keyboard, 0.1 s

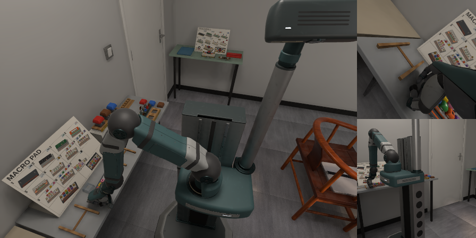R -386 934 423, 0 100 2, -100 0 3, 12, tips 17 28 106, 17 66 108, 6 43 74. Base. Camera 1691, 0 65 76, 100 -1 0

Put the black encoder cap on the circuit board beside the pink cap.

> x7 thumb 0 3 0 index 0 -2 0
